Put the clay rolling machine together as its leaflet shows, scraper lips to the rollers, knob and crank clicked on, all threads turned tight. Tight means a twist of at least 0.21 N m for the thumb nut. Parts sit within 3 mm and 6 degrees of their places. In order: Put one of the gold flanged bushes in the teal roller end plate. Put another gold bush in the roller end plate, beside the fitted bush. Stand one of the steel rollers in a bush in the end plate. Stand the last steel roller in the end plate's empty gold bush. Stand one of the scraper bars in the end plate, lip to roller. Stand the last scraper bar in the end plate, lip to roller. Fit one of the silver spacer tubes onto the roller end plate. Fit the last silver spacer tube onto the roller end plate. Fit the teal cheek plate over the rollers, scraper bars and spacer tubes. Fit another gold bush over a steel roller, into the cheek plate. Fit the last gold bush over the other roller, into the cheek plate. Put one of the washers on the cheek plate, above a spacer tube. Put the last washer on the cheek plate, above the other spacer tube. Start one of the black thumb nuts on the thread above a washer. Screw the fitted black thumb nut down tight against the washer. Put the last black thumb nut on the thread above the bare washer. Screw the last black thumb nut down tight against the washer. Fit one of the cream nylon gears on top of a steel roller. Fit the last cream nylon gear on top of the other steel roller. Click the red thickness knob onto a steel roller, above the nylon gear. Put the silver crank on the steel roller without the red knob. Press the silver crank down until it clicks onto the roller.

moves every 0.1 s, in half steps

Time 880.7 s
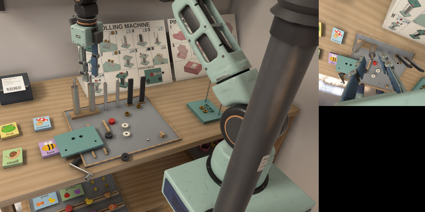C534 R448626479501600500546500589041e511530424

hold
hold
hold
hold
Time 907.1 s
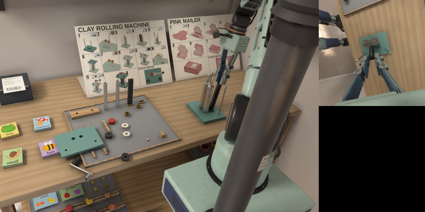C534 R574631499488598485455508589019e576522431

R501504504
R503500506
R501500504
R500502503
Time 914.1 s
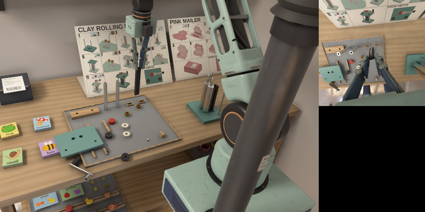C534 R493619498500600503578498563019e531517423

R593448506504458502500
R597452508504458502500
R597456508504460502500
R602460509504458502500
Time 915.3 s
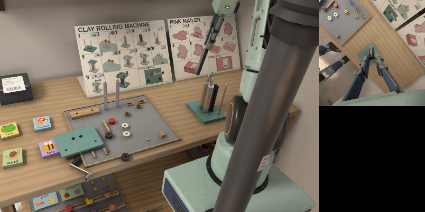C534 R555595503487599505499494600019e564507413

R603482511501458504500
R602488509501460504500
R589498508500464503500
R569510504500470503500
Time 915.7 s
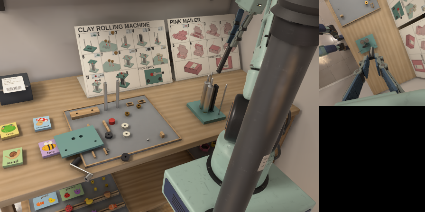C534 R579592505482598501466493594019e574511418

R534534501501482501500
R504556499500492500500
R483576494
R475594493
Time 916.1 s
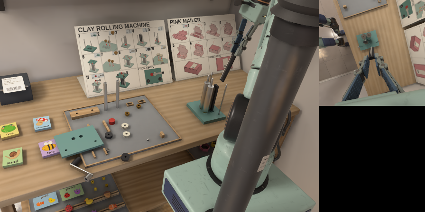C534 R582603504481598499458493590019e577514421

R475602493
R475598493
R478584494
R485564495
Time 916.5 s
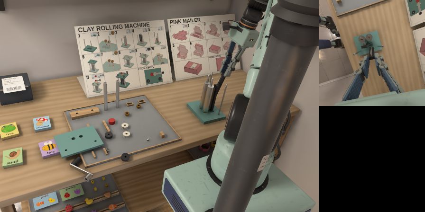C534 R577625503481598499458493590019e577517425

R493534495
hold
hold
hold
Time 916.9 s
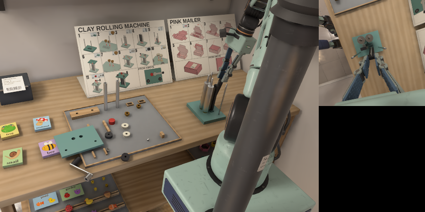C534 R576629502481598499458493590019e578518426

R499500501
hold
R500500500
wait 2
R490502495
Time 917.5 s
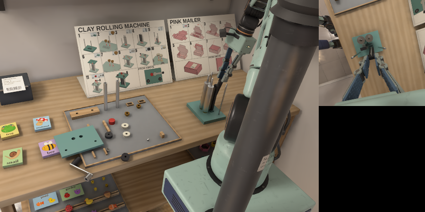C534 R576629502481598499458493590019e578518426

R481504491
R482504492
R490504495
R499506499
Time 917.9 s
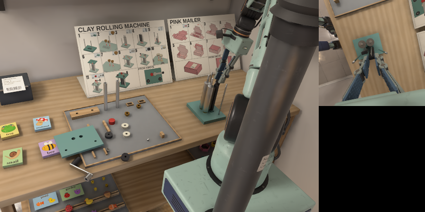C534 R573630501481598499458493590019e576517426

R500506500
R503504500
R507502499
hold
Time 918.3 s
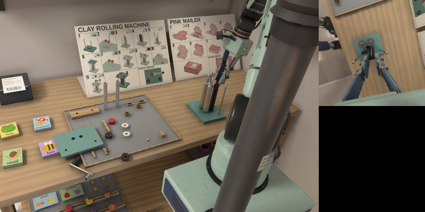C534 R574631501481598499458493590019e577517426

R501502499
hold
R497502500500500497500
R490500501500500492500
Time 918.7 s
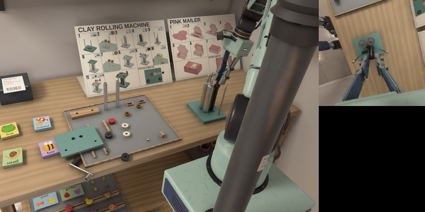C534 R574631501481598499458493590019e577517426

R483498499501498486500
R477498499501498483500
R477498499501500483500
R477498499501500483500
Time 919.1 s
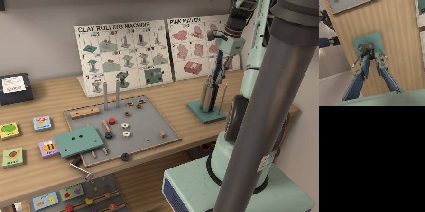C534 R569631501493600499457498590019e570515425

R480498499501500483500
R486500499
hold
hold
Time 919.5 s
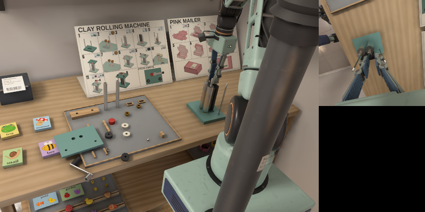C534 R566631501501600500457501590019e565515425

hold
hold
R500500500500500500510
R500500500500500500507
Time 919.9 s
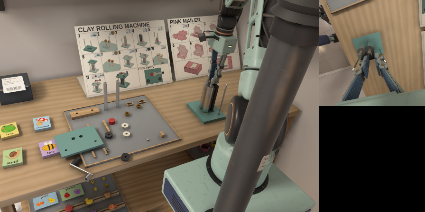C534 R566631501501600500457501590021e565515425

hold
hold
hold
hold
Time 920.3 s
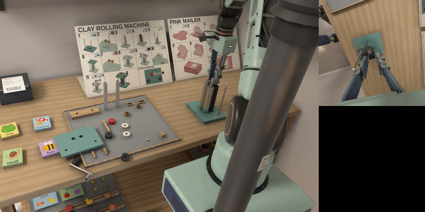C534 R566631501501600500457501590026e565515425

hold
R500472500
R500446500
R490440498
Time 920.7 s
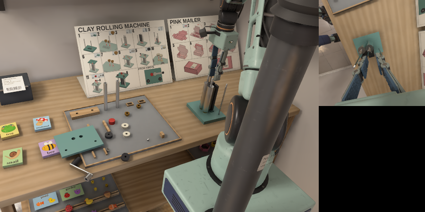C534 R566625501501600500457500590026e565513423

R477448496500502500504
R446462495500504500500
R418474491500504500500
R401486488497506500500
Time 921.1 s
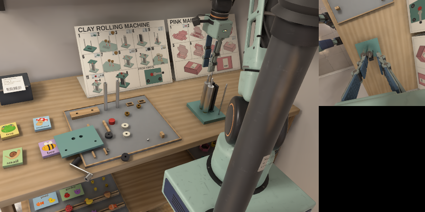C534 R556616500501600500459500591030e560510419

R399492488499506501500
R397496489500506500500
R397500489500508500500
R394504489500508500500
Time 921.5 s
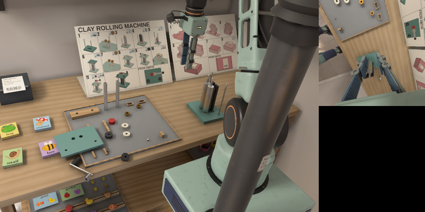C534 R533615497501600500464500593030e552510419

R396506488499506501500
R397508489499506501500
R397510489501506501500
R394512489501506501500
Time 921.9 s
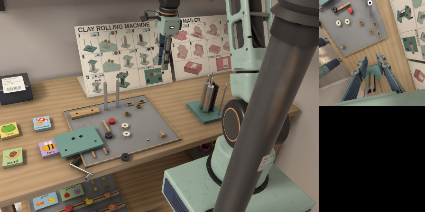C534 R511617495501600500468501595030e544512421

R396514488501506501500
R398518491500508500500
R400522489500508500500
R401528491501506501500
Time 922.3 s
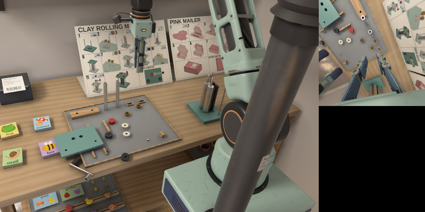C534 R491620493501600500473501596030e533518424

R407534491501506501500
R430540492500506503500
R452540495500504503500
R479524501
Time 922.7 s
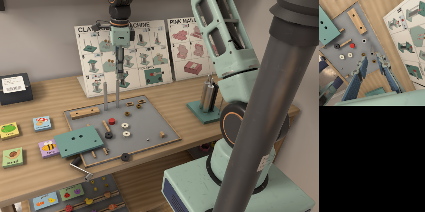C534 R472629491501600500478500597030e523525428

R494508500
hold
hold
hold
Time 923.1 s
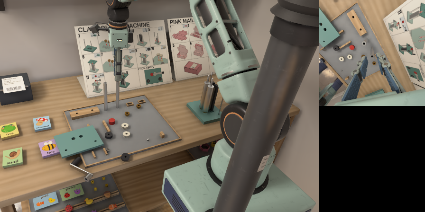C534 R471630491500600500478500597030e523526428

R500526500
R500548500
R500548500
R500528500
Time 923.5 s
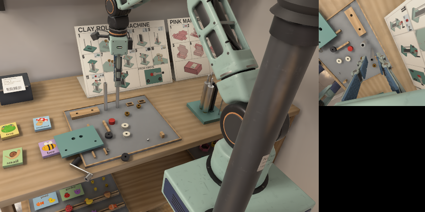C534 R471637491500600500478500597030e522528430

R500512500
hold
hold
R500500500500500500470
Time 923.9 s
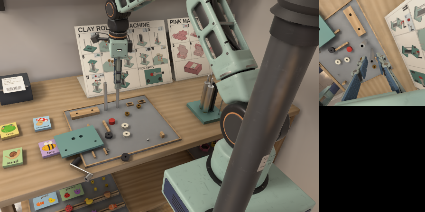C534 R471639491500600500478500597030e522529431

hold
hold
hold
hold
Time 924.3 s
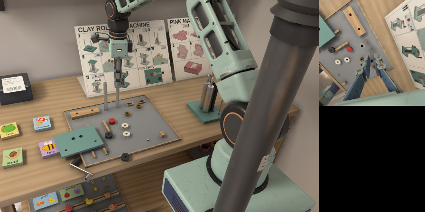C534 R471639491500600500478500597012e522529431

hold
hold
hold
R500482500
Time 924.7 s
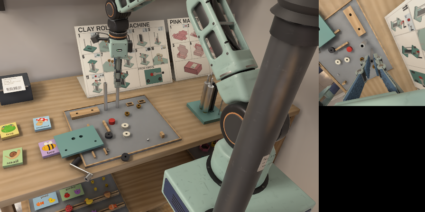C534 R471639491500600500478500597012e522529431

R501460499
R503436500
R510422499
R533420500
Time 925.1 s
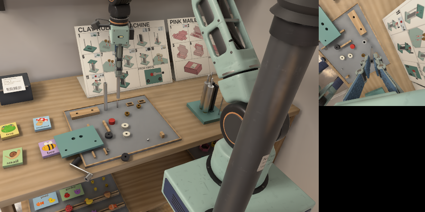C534 R473624491500600500478500597012e524524427

R559426499
R579436497
R588444498499502499500
R593452498
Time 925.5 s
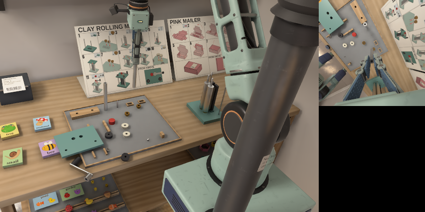C534 R490611491500600500478500598012e534514421

R596458498
R598462497
R599464498
R599466498500502500500
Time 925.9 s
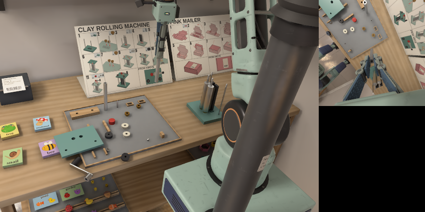C534 R512602490500600500479500598012e545507413

R600470499
R599472498
R601474497
R603476497499502499500
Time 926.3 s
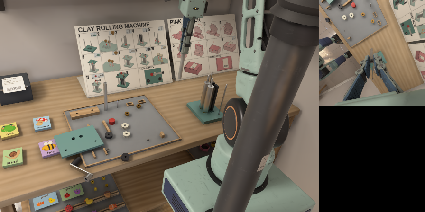C534 R534596489500600500480500598012e552503407

R605478498
R602480501
R602484498
R602486498
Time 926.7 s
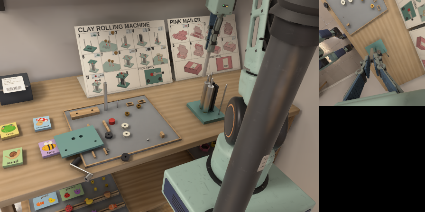C534 R556592489499600500480500598012e558502403

R603490497499502499500
R595500499
R582512500
R551524499501500499500
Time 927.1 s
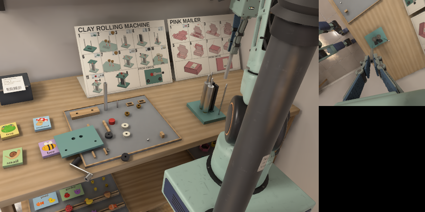C534 R576593488499600499481501598012e563502404

R523532498
R506524500
hold
hold
hold
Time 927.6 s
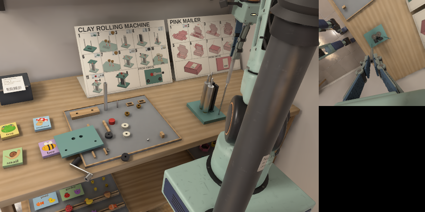C534 R577597488500600500481500598012e564502405

hold
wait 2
R499504499
R497508500
R499508501
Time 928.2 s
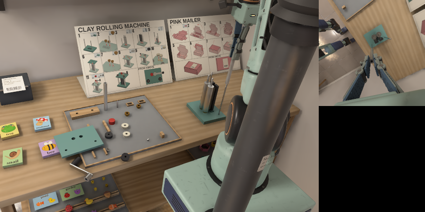C534 R577598488500600500481500598012e564503405

R499508501
R498510504497500497500
R495510510494500497500
R495510513492500497500
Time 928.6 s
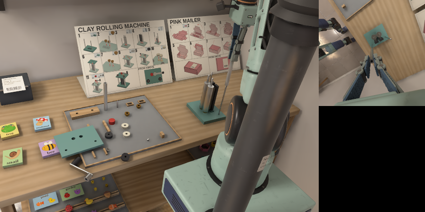C534 R576600489501600497481503598012e563504407

R495512510494500497500
R497512506499500499500
R499508501
R501508499504500502500
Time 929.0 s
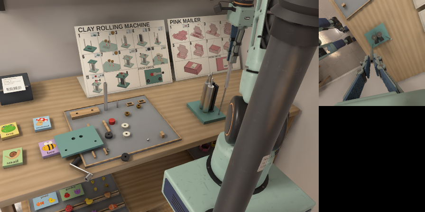C534 R576603490503600494481507598012e563505411

R503508494506500503500
hold
hold
hold
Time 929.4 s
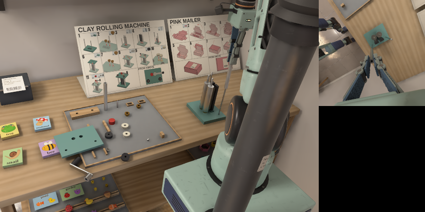C534 R576603490502600496481504598012e563505409

R502506496504500502500
R505510490507500505500
R505508493506500503500
R503512497
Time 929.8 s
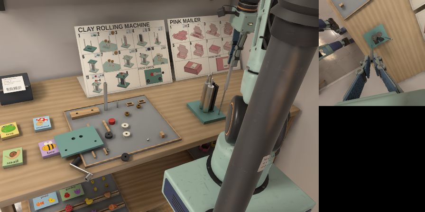C534 R577605488500600500481500598012e564503407

R500528500
R500544500
R500556500
R500560500
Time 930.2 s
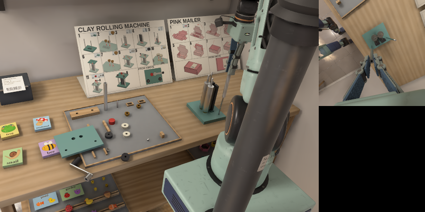C534 R577615488500600499481501598012e564505410

R499564499
R499562499
R500560500
R500558500
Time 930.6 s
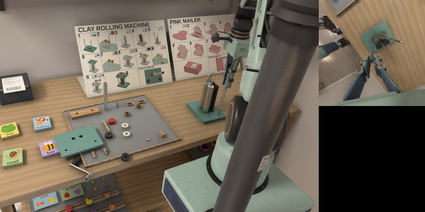C534 R577629488500600499481501598012e565508416

R500546500e496512523
R500532500
R500520500
R500514500
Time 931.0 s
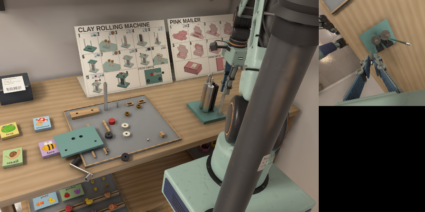C534 R577636488500600499481501598012e565511420

hold
hold
R500500500500500500511
hold
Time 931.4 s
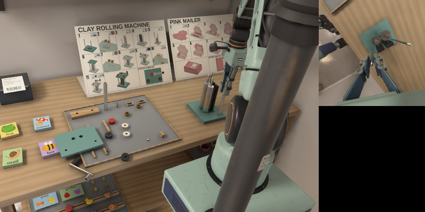C534 R577636488500600499481501598018e565511420

hold
hold
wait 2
R500472500
R500444500
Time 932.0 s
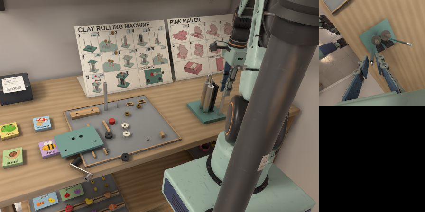C534 R577636488500600499481501598023e565510419

R499428499
R493428498500500500507
R467442500
R439462499
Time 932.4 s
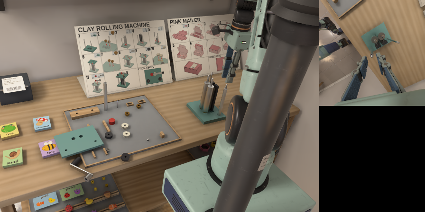C534 R574619488500600500481500598030e563506412

R415480497
R401486496
R393492496500498500500
R393496496
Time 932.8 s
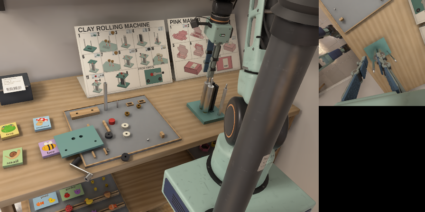C534 R553616488501600500480500598030e557504409

R394498497
R394500497
R394502497499498501500
R393504496
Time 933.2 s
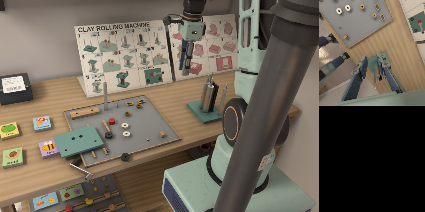C534 R530616487501600500479500598030e550505411

R395506496
R393508496
R394508497
R395510496
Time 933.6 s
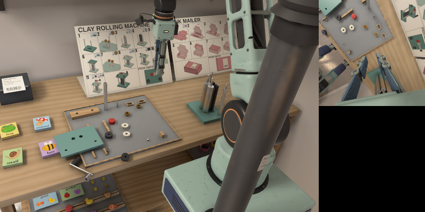C534 R507617487501600500479500598030e542509415

R394512497
R393514496501498501500
R394516497
R397518498
